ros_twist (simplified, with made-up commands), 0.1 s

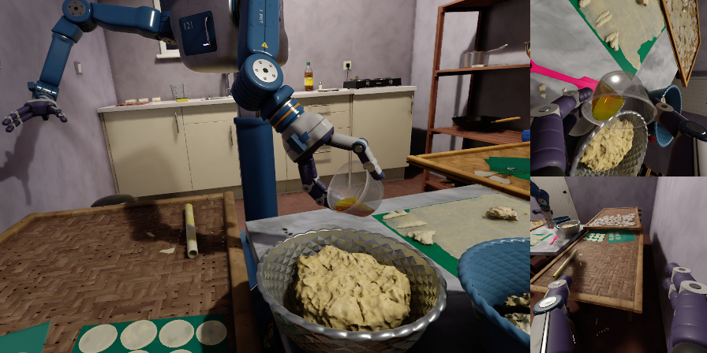R 599 -317 248, 50 78 -37, 84 -55 -3, 126, tips 0 -75 146, 12 74 147, -12 74 147. L 504 657 144, -23 62 -75, 7 78 62, 78, tips 0 50 145, 12 -43 147, -12 -47 147. Camera 989 829 321, -78 -56 -29, -57 82 -6

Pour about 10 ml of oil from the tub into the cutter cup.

right_twist: {linear: {x: 0.000, y: 0.000, z: 0.000}, angular: {x: 0.00, y: 0.00, z: 0.00}}
right_gripper: {position: 0.126}
right_thumb: {thumb_x: 0.000, thumb_y: 0.000, thumb_z: 0.000}
right_index: {index_x: 0.000, index_y: 0.000, index_z: 0.000}
right_middle: {middle_x: 0.000, middle_y: 0.000, middle_z: 0.000}
left_twist: {linear: {x: 0.000, y: 0.000, z: 0.000}, angular: {x: 0.11, y: 0.20, z: 0.03}}
left_gripper: {position: 0.063}
left_thumb: {thumb_x: 0.000, thumb_y: 0.000, thumb_z: 0.000}
left_index: {index_x: 0.000, index_y: 0.000, index_z: 0.000}
left_middle: {middle_x: 0.000, middle_y: 0.000, middle_z: 0.000}
